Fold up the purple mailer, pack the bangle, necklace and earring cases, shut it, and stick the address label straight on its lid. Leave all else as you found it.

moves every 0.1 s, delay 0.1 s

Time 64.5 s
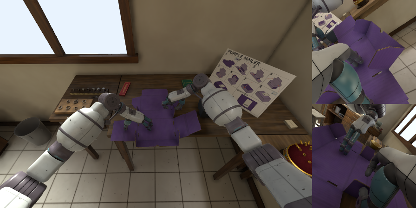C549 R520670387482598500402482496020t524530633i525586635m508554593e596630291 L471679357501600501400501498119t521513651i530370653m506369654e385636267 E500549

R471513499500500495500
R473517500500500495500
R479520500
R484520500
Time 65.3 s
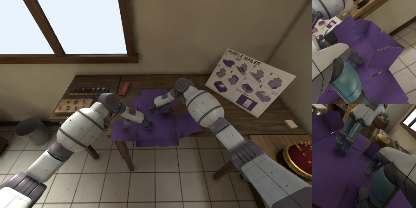C549 R505680386489599499401489496019t524531633i525586635m508554593e587632294 L471679357501600501400501498119t521513651i530370653m506369654e386636267 E500549

R505493501 Lm499497501
R511483501t500500501
R520476502
R526478502e522491500 Lm499498501
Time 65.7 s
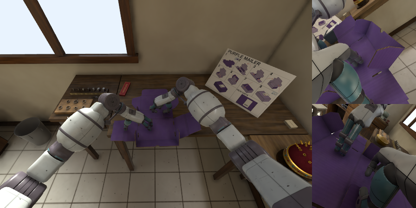C549 R508676386490599500401490496019t524531633i525586635m508554593e590630294 L472679357501600501400501498119t521513651i530370653m506369654e386636267 E500549

R531484502e523491498
R531491502
R527497502
R522502501
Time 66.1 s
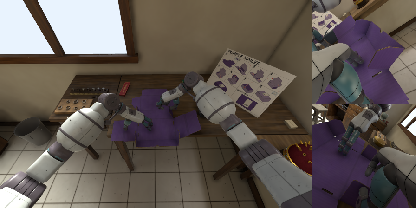C549 R518670387489599500401490496019t524531634i525586635m508554593e597628293 L471679357501600501400501498119t521513651i530370653m506369654e385636267 E500549

R517505501
R515506502 Lm500498501
R511510504493500498500
R505514508483499496500
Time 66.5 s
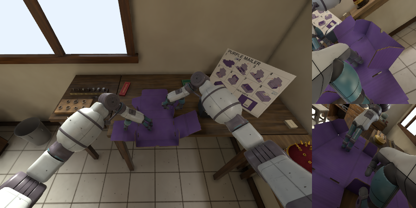C549 R525671387489599500401489496019t524531634i525586635m508554593e600627292 L472679357501600501400501498119t521513651i530370653m506369654e386636267 E500549

R499515512476499495500
R496516513473499494500 Lm500497501
R497516510474499494500
R498512508479498495500
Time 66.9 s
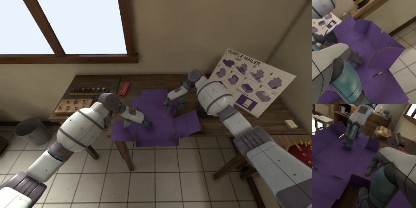C549 R527676389495596471400494498019t524531634i525586635m508554593e589620305 L472679357501600501400501498119t521513651i530370653m506370654e386636267 E500549

R499510507483498496500
R499509506485499496500
R499507504490499497500
hold
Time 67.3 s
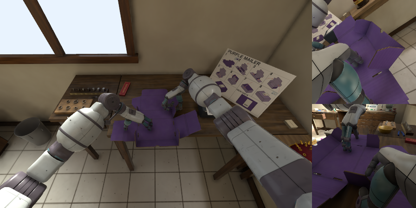C549 R527680391500583445400498497019t524531634i525586635m508554593e567606322 L472679357501600501400501498119t521513651i530370653m506370655e385636267 E500549

hold
hold
R501501501500500499500
Lm500498501
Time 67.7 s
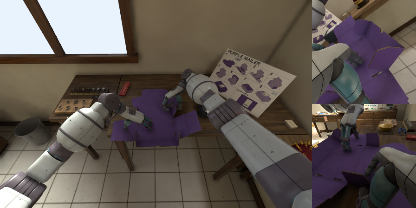C549 R527681391502583444400499496019t524531634i525586635m508554593e566605323 L472679357501600501400501498119t521513651i530370653m506370655e385636267 E500549

hold
hold
hold
R501502501
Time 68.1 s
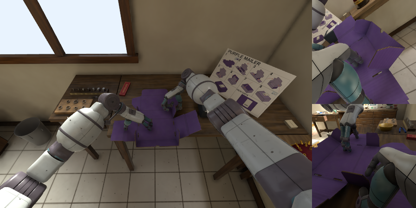C549 R527681391502583444400500496019t524531634i525586635m508554593e566605323 L472679357501600501400501498119t521513651i530370653m506370655e386636267 E500549

hold
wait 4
Rt500501500i500499500
R501501501t500505499i500496500
Ri501495500 Lm499498500
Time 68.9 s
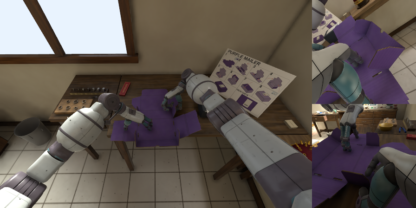C549 R527681391502583444400500496018t524531634i525586635m508554593e566605323 L472679357501600501400501498119t521513651i530370653m506370655e386636267 E500549

Rt500504500i501495500
Ri501495500
Ri500495500 Lm499498501
Rt500502500i500495500
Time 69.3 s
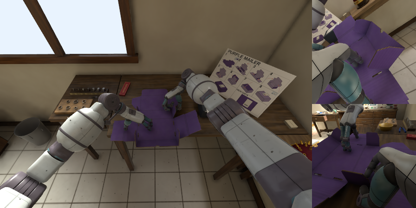C549 R527681391502583444400500496011t524536633i526580635m508554593e566605323 L472679357501600501400501498119t521513651i530370653m506369654e385636267 E500549

Rt500502500i500495500
Rt500503500i501495500
Rt500503500i501495500
Rt500504500i501495500
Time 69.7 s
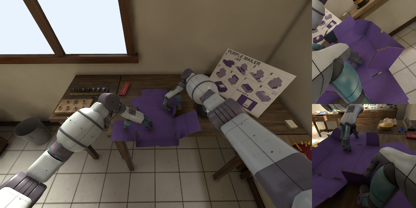C549 R527681391502583444400500496005t524538634i527574635m508554593e566605323 L472679357501600501400501498119t521513651i530370653m506369654e386636267 E500549

Rt500504500i500495500
Rt500504500i500495500
Rt500504499i500495500
Rt500505500
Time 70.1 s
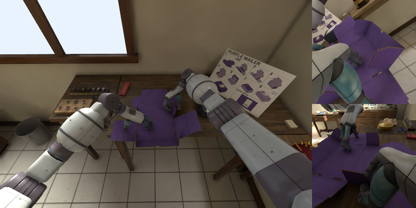C549 R527681391502583444400500496000t524542634i527568636m508554593e566605323 L472679357501600501400501498119t521513651i530370653m506370654e386636267 E500549

Rt500505500
Rt500501499i500499499
R501501501t500504497i501494497m501500498
Rt501509494i502489493m501500496 Lm500499501
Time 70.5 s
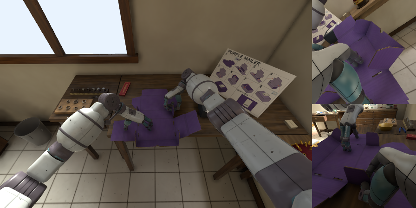C549 R527681391502583444400500496000t524546634i528566636m508554593e566605323 L472679357501600501400501498119t521513651i530370653m506370654e386636267 E500549

Rt502512493i503487492
Rm500500496 Lm500499502
Rt502512494i503487492m500500496
Rm500500496
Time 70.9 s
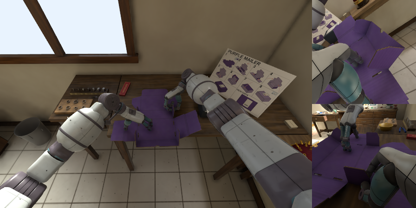C549 R527681391502583444400500496000t524546632i528565635m509554588e566605323 L472679357501600501400501498119t521513651i530370653m506369655e386636267 E500549

Rm500500496
Rm500500496
hold
Rm500500496
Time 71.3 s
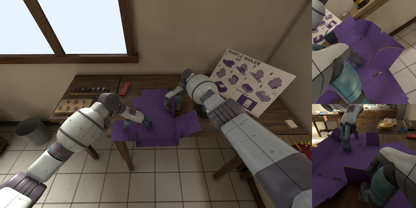C549 R527681391502583444400500496000t525546632i528565635m509554583e566605323 L472679357501600501400501498119t521513651i530370653m506369655e386636267 E500549

hold
Lm500499500
R502499501502500500500m500502499
R502498500504500500500
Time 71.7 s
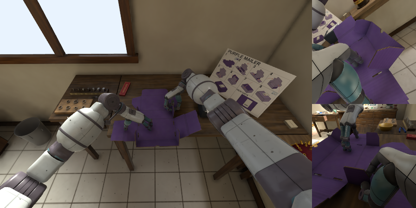C549 R527681391502583444400500496000t525546632i528565635m509554579e567606322 L472679357501600501400501498119t521513651i530370653m506369655e386636267 E500549

R502495499509500500500
R501491497513500501500 Lm500501501
R502488494518500501500
R502486492522500502500
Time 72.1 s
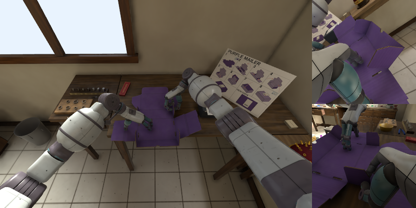C549 R527679390502589454400501496000t525546633i528565635m509556579e577612316 L472679357501600501400501498119t521513651i530370653m506368654e386636267 E500549

R502485489525500502500e551524457
R501485486527501502500e550521455 Lm499502502
R501484483529500502500 Lm499503502
R500486481530500502500
